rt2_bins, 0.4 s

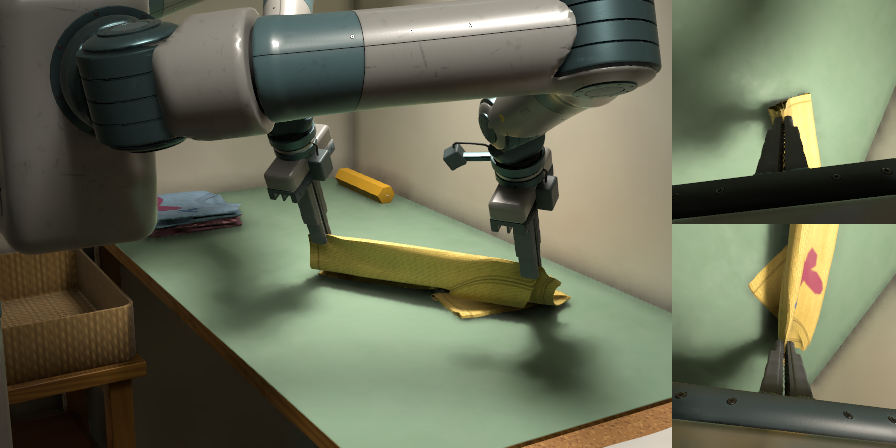R 656 -117 863, 36 25 -90, 74 51 44, 4. L 464 160 862, 36 25 -90, 74 51 44, 3. Base. Camera -209 -1188 1332, 44 85 -29, 89 -46 0

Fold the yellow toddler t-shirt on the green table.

0 117 120 118 137 115 128 253 117 120 118 138 117 128 255 128 128 128
